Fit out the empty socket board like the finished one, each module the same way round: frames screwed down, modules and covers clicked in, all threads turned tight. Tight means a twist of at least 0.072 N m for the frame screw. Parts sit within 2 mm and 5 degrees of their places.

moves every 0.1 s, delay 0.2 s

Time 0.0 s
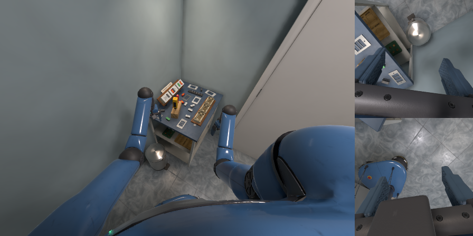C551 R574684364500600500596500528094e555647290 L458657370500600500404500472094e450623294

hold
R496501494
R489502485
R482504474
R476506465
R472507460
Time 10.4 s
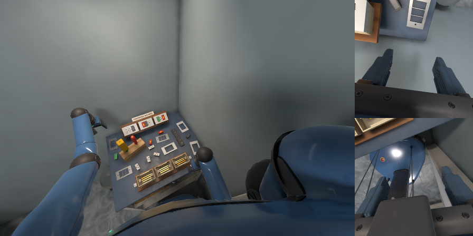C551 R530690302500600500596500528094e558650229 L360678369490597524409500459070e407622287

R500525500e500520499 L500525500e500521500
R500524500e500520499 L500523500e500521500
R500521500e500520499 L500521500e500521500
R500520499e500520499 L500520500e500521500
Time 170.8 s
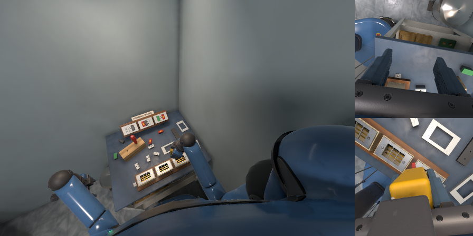C551 R493681325469594512533499594046e549654254 L381691277500600500456500590072e441654230

hold
hold
hold
hold
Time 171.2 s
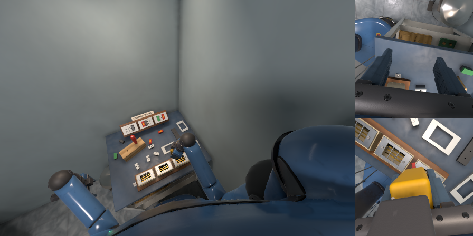C551 R493681325469594512533499594046e549654254 L381691277500600500456500590072e441654230

hold
hold
hold
hold
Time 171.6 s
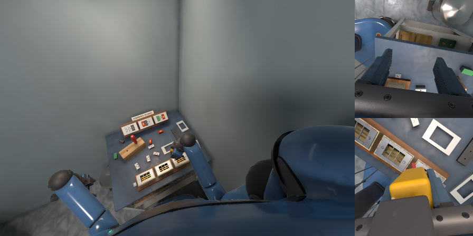C551 R493681325469594512533499594046e549654254 L381691277500600500456500590072e441654230

hold
hold
hold
hold
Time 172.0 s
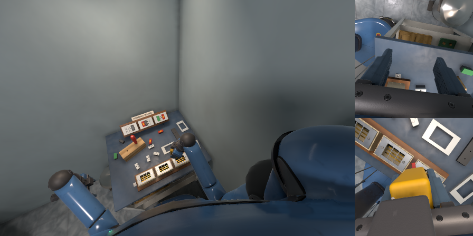C551 R493681325469594512533499594046e549654254 L381691277500600500456500590072e441654230

hold
R500505499499496500500
R500498499499493500500
R500494500499495500500
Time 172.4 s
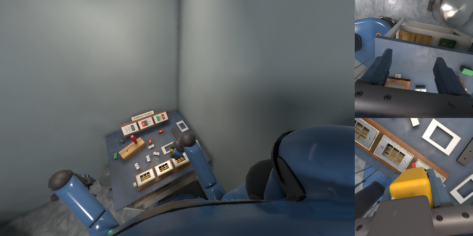C551 R493681325469594512532499595046e549654254 L381691277500600500456500590072e441654230

R500491501
R503492502500503500500
R505494504500506500500
R504496503500505500500
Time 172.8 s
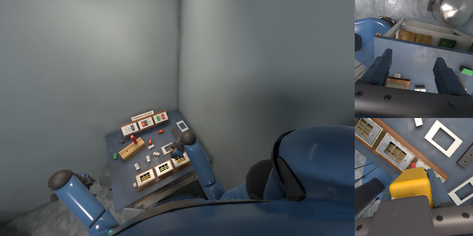C551 R494678324468594509527500596046e549654254 L381690276500600500456500590072e441654228

hold
R501499501
hold
hold
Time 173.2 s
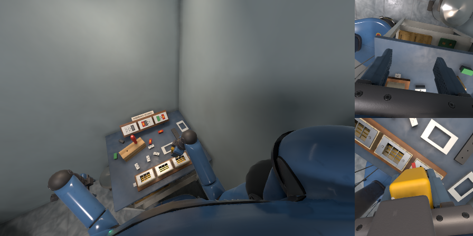C551 R495677325469594511533500595046e548654255 L381690277500600500456500590072e441654229

hold
hold
hold
R497501497
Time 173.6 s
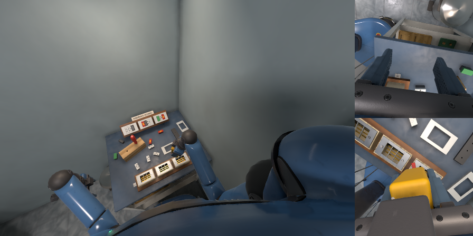C551 R495677326469594511532500595046e548654255 L381691277500600500456500590072e441654229

R494503494
R496503495
R499502498
R500503500
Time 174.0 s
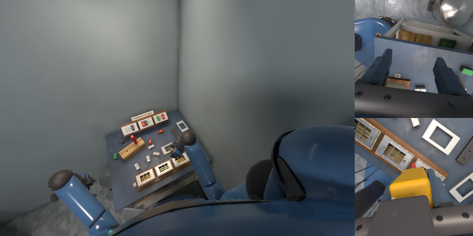C551 R493678324469595511533500595046e549654254 L381691277500600500456500590072e441654229

R500504500
R500505500
R500506500
R500506499
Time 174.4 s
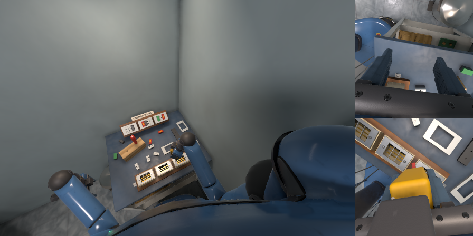C551 R493681324469594511532500595046e549654253 L381691277500600500456500590072e441654229

R500508499
R500509500
hold
hold
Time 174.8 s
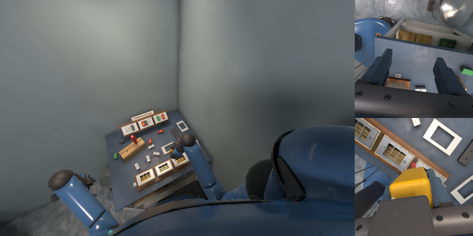C551 R493681325469594511532500595046e549654254 L381691277500600500456500590072e441654230

R501510501
hold
hold
hold
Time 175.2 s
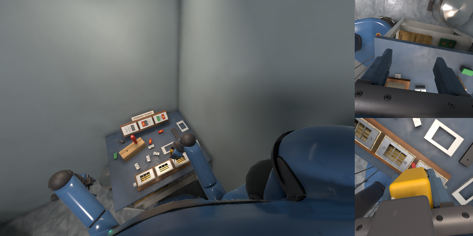C551 R493682324467594510532501595046e550654253 L381691277500600500456500590072e442654229

hold
hold
R502507499
hold
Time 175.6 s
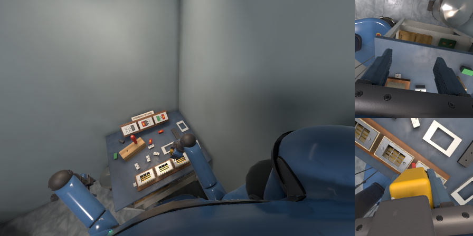C551 R493682325468594512532499595046e550654253 L381691277500600500456500590072e441654229

hold
R501508498
hold
hold
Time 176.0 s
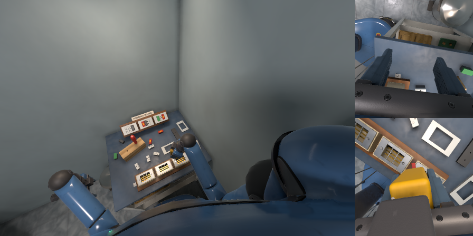C551 R493682325468594513532498595046e550654253 L381691277500600500456500590072e441654229

hold
hold
hold
R497500497497496502500
